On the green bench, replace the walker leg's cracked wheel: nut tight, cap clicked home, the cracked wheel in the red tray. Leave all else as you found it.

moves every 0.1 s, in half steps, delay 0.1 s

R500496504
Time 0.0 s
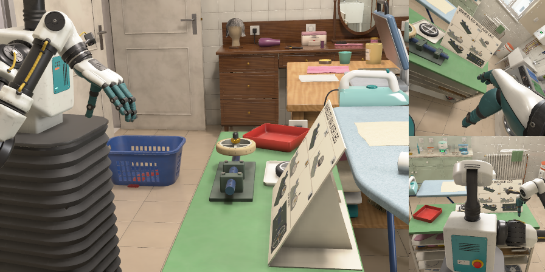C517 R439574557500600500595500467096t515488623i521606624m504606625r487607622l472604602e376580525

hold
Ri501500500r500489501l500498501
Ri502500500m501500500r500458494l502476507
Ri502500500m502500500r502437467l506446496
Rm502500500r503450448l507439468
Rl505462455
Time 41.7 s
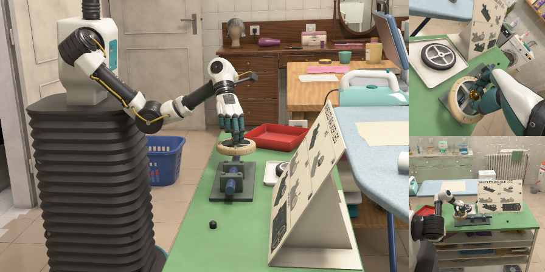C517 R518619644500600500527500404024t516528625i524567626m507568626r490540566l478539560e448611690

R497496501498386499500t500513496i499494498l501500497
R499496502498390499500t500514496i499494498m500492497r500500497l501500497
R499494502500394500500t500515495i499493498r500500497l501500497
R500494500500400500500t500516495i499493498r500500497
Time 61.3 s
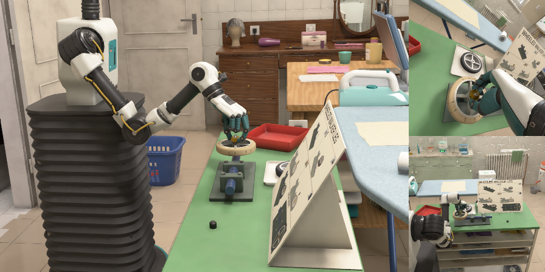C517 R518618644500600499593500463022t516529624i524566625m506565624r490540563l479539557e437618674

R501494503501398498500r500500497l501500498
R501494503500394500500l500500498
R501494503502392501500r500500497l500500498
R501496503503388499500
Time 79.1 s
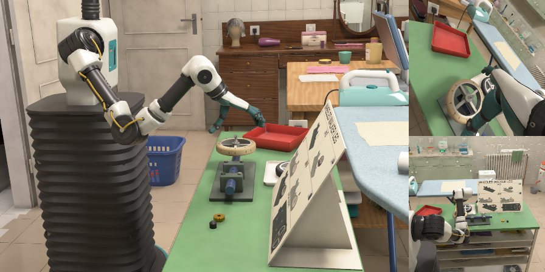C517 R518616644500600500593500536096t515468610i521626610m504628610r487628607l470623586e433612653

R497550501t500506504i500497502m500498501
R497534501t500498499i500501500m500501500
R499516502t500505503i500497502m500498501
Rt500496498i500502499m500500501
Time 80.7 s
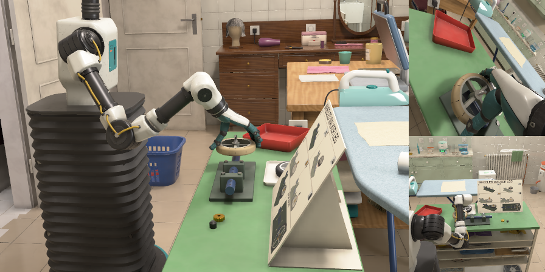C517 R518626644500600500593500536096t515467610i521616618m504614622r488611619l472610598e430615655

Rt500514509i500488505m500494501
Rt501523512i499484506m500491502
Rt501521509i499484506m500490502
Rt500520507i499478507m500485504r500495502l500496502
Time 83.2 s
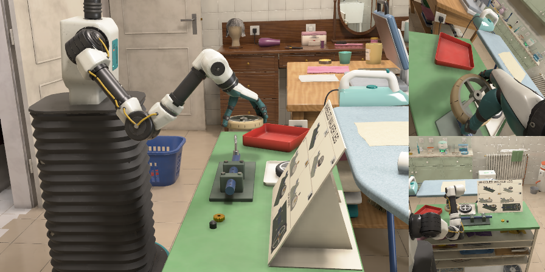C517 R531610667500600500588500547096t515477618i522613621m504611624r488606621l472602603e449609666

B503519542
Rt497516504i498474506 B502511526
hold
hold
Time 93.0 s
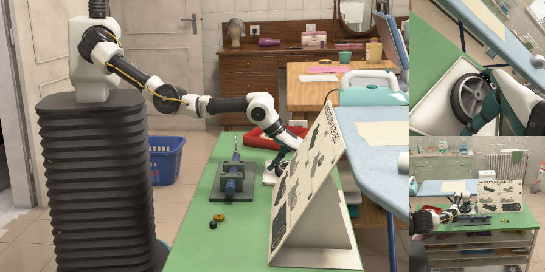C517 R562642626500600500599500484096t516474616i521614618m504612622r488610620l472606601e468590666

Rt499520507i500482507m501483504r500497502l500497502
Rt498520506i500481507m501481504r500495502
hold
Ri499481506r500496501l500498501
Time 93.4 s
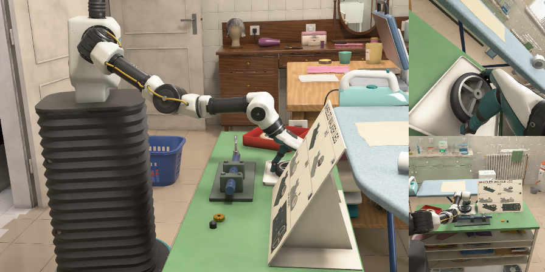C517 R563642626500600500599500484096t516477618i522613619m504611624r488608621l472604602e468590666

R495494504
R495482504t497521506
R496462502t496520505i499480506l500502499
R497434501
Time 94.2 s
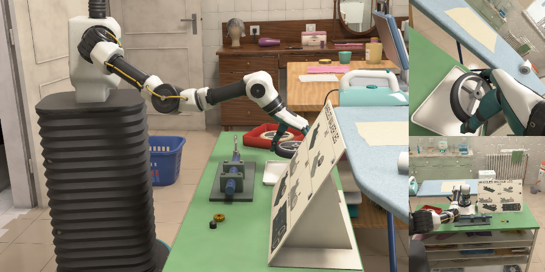C517 R562620628500600500599500484096t517479619i522614619m503612624r487608621l472604603e467590664

R468426565t494516504m502481503r501495501
R459452583
R453474593502498501500t494515504
R453488598
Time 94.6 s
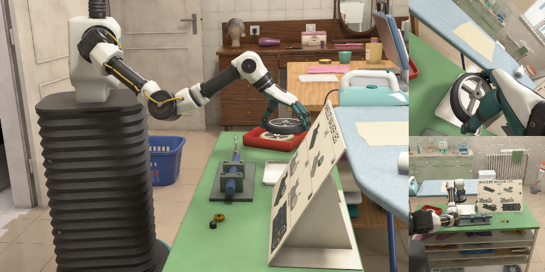C517 R554609643501600500599499485096t515478618i522614619m504611624r488608621l472603603e462598666

R453494598502498501500
R453494598
R453494598501498503500
R454494596499496502500t496515504i498478506m501480502r501495502
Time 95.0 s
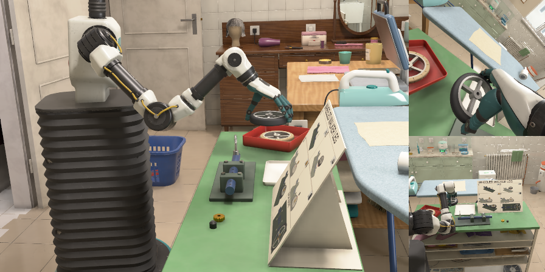C517 R544608664501600500599499485096t515478618i522614619m504611624r488608621l472603603e458608676

R458494589
R467496569
R478496548t497515504r500492502
R487498525
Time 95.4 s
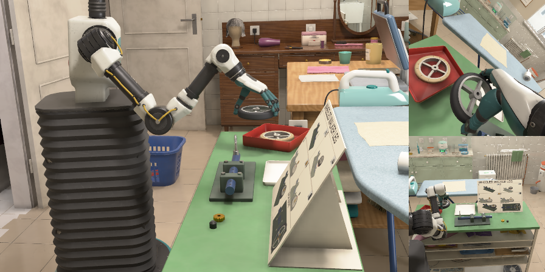C517 R537608678501600499599499487096t515478618i522614619m504611624r488608621l472603603e456613689

hold
R498496503502500501500
R499496502
hold
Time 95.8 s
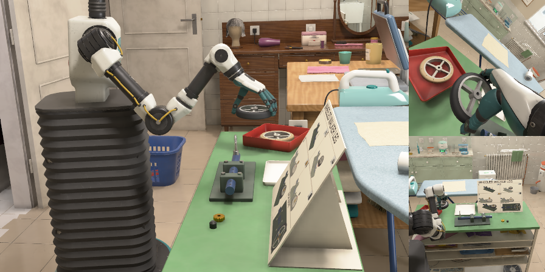C517 R537608679500600500599500487096t516478618i521614619m504611624r487607621l472603603e456613690

hold
hold
B500498495
B499494481
B498488463
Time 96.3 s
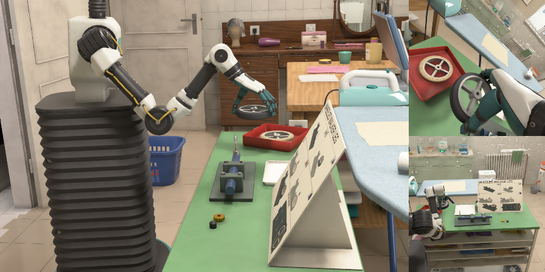C517 R536608677500600500599500486096t516478618i521614619m504611624r487607621l472603603e456613689

B498483450
Rt495516504i499477506m501480503r502493502 B498481445
B498484451
B498488464
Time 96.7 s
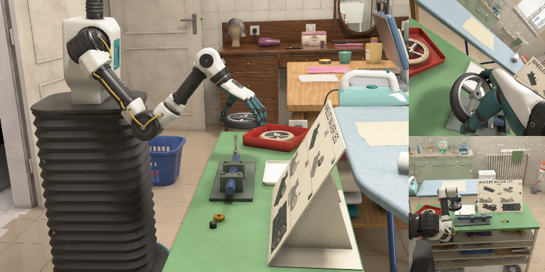C517 R522608646500600501595500470096t516478618i522613619m504611624r488607622l472603603e444613671

B499495484
hold
hold
R499496502
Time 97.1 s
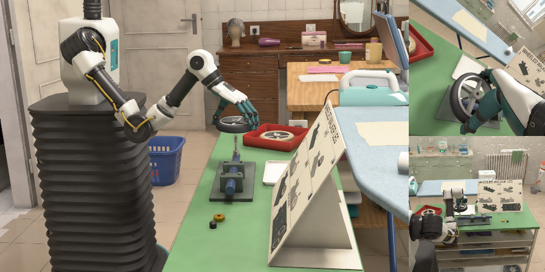C517 R519608643500600500594500467096t516478618i522613619m504611624r488607622l472603603e442613670

hold
hold
hold
hold
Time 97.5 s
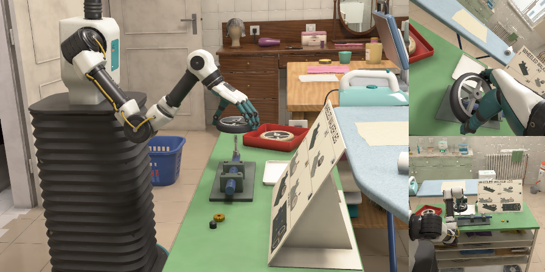C517 R519608642500600500594500467096t516478618i522613619m504611624r488607622l472603603e442613669

hold
R496510507
R493524508499500497500
R494526506
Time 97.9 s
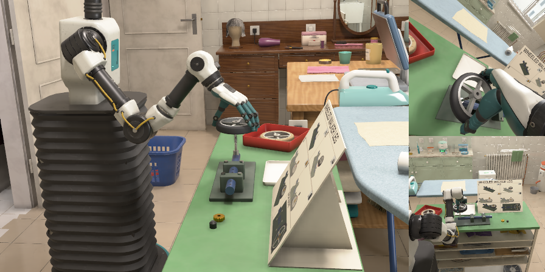C517 R518611643500600500594500467096t516478618i522613619m504611624r488607622l472603603e440615670

R497516505498500499500
R500510504
R498508503
R499504502
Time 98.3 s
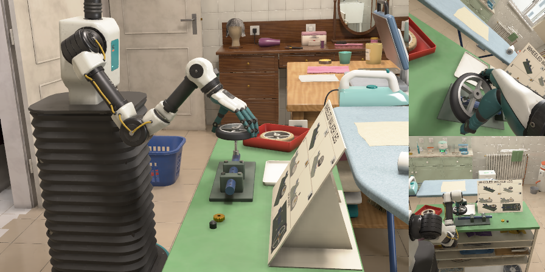C517 R518614643501600499594499467096t516478618i522613619m504611624r488607622l472603603e438617671

hold
hold
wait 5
R499506502
R499516502
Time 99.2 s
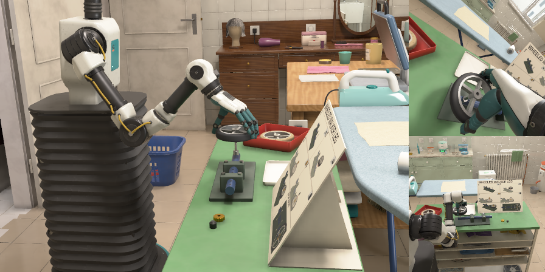C517 R518615643501600500594499467096t516478618i522613619m504611624r488607622l472603603e437617671

R499526502
R498530503
R498530503
R499526502
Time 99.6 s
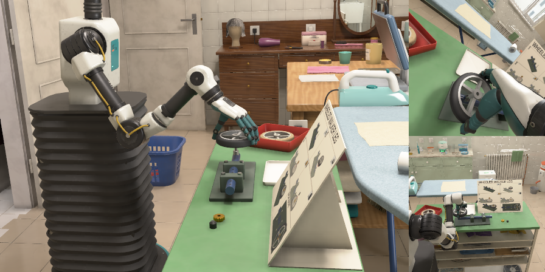C517 R518622643501600500594499467096t516478618i522613619m504611625r488607622l472603603e434620672

R499520502
R499514502t500514504i498482505m501486502r501494502
Rt498504501i499494502m501495501r500498501
Rt499499499i500501499m500501499r500501499l500501499
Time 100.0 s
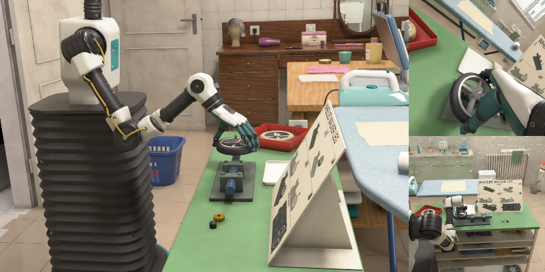C517 R518626643501600500594499467096t518478618i521614619m504611624r488607622l472603603e432621672

Rt498497498i500503498m500503498r500503498l500503498
Rt502496497i500505497m500505497r500505497l500506496
Rt500490492i500513489m500513489r500518487l500513490
Rt497491491i500511491m500513489r500515489
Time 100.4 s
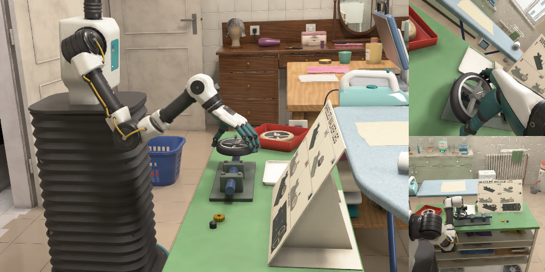C517 R518626643501600500594499467096t518473615i522618616m504616622r488612619l472608600e432621673

Rt497496495i500504497m500508493r500510493l499509492
R498494503t498501501m500502498r500503498l499506494
R498480503t500503503
R498460503
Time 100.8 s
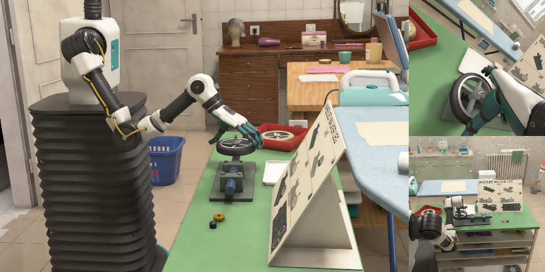C517 R518626643501600500594499467096t515467610i522625611m504626612r488626609l471620589e433620673

R499440502
R499430502
R499438502501500503500
R499456502
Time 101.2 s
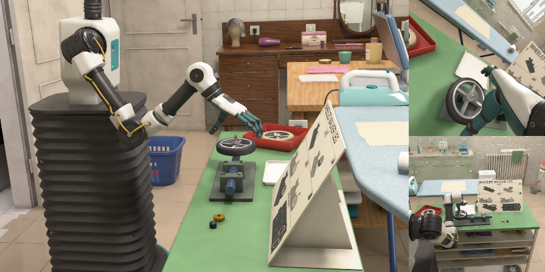C517 R518614643501600500594499467096t515468611i521625611m504626612r488626609l471621588e439616671

R499476502
hold
hold
hold
Rt500502502i500497503m500498501r500498501
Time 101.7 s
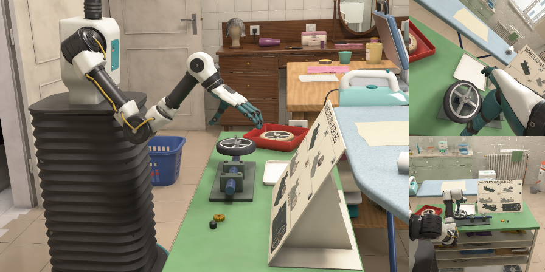C517 R518610643500600500594500467096t515468611i521625611m504626612r488626609l471621588e441615670

Rt500507506i501492508m501494505r499476507l501492507
R498496503t501513509i502484511m502488509r500436498l503460518
Rt502515509i502484509m502484510r502424471l507428501
Rt501513506i501489505m501487507r503445455l507430467
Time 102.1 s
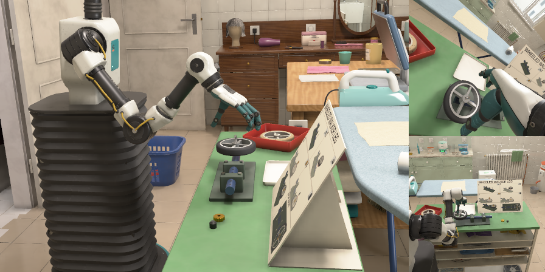C517 R518610643500600500594500467096t516480620i523611622m506614621r488562606l474578605e441615671

Rt499508503m501492504l504460458
Rt499503501i500498501r501495482l502491471
Rl501500492
Rr500500495l500501496
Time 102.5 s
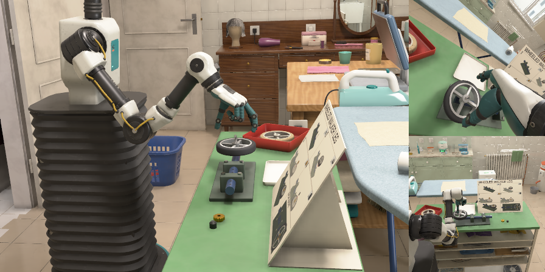C517 R518610643500600500594500467096t515488623i524606624m507606625r490540569l479539562e441615671

Rr500500498l501500498
R498496496t500512501i500490501m500492500l500500498
R495496478t500517501i500485501m500488500
R489496453t500515501i500486500m500488500
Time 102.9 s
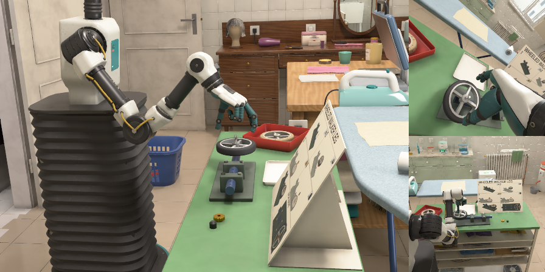C517 R518610641500600500594500467084t516498624i523596625m507599625r490540567l478539560e440614668

R481496423t499513500i500488500m500488500
R477496402t500514500i500487500m500488500
R476496392t500513500i500487500m500488500
R475496391t500504500i500495500m500488500
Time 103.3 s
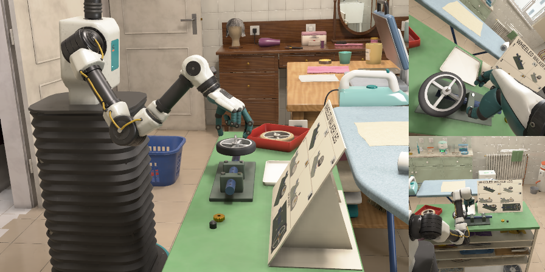C517 R514610621499600500594501467051t515515624i523579625m507584625r490540567l478539560e430609646

R475496394t500502500i500495500m500495500
R476494392t500502500m500495500
R476494392t500503500
R476496392t500504500i500498500m500497500r500500499l501500499
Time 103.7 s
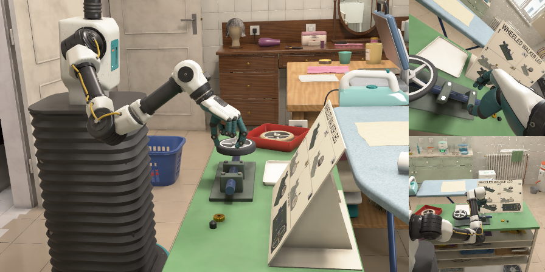C517 R509610598499600500594501467042t515518624i523575625m507576625r490540567l478539560e420599629

R475496391t501514498i500493499m500493498r500500497l501501498
R476494392t500501500i500501500m500499500r500500499l501500500
R476494392t500497500i500502500r500500501l500500501
R477500395m500503501l500500501
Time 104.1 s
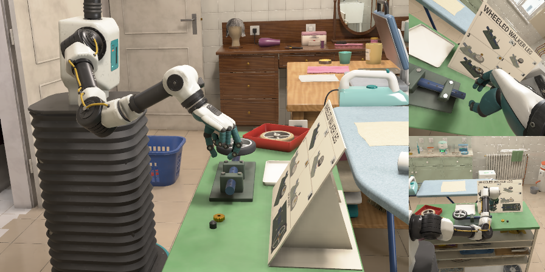C517 R504610574499600500594501467036t515522624i523573625m507573625r490540566l479539559e418589621

R478524405
R480550420498500499500
R489578453
R496590484
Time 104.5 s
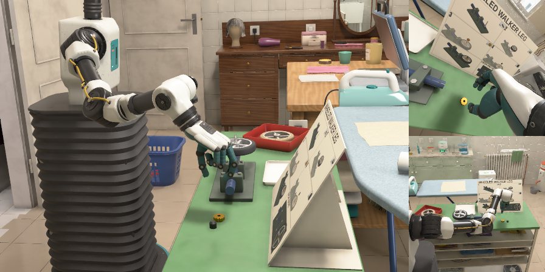C517 R501620556500600501594500467040t515519624i523574625m507574625r490540566l479539560e424584621

R499578502
R499550506
R499522506
hold
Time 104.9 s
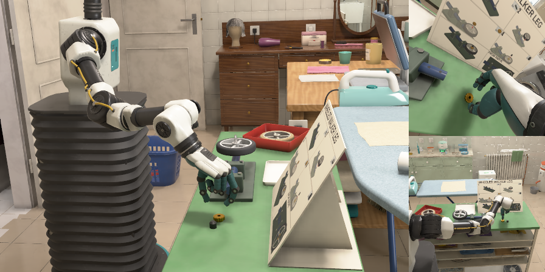C517 R501633556500600500594500467040t515519624i523574625m507574625r490540566l479539560e425587623

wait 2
R498496503
R496498502
R499510497
R501522494
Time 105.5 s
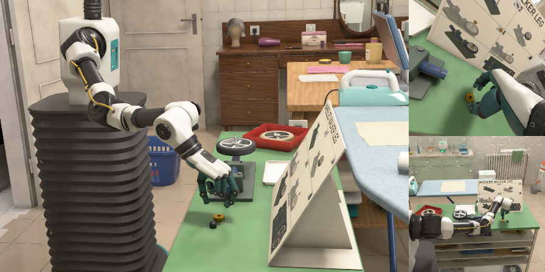C517 R501633556500600500594500467040t515519624i523574625m507574625r490540566l479539560e427587624

R502528497
R498528499
R497524501
R498516503
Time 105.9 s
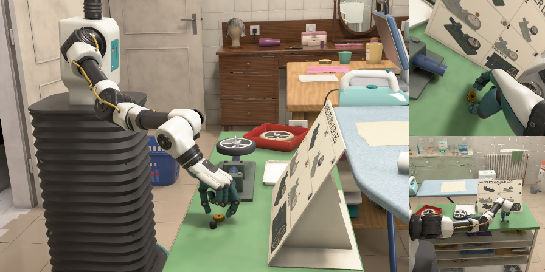C517 R501640554500600500594500467040t515519624i523574625m507574625r490540566l479539560e432584625

R497506505
hold
hold
Rt500505500i500496500m500495500
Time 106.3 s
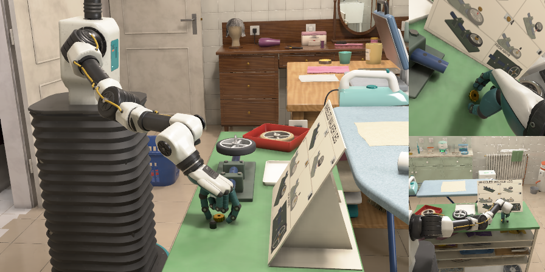C517 R501642554500600500594500467040t515519624i523574625m507574625r490540566l479539560e433584626

hold
Ri500496500m500495500
Rt500504500i500496500m500495500
Ri500496500m500495500
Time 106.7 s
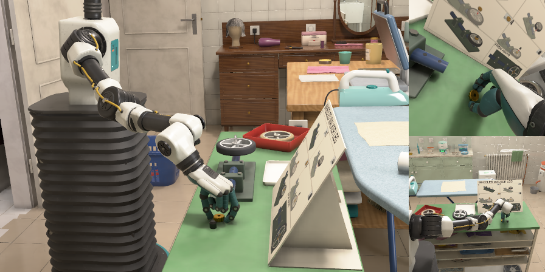C517 R501642554500600500594500467029t515525624i523569625m507568625r490540566l479539560e433584626

Rt500503500i500496500m500495500
Rt500504500i500496500m500495500
Rt500499500i500498500m499500500
Rt500506499m500498499r500500499l500500499
Rt501513497i499495499m500495498r500500497l500500497
Rt501518495i499493498m500492497l501500497
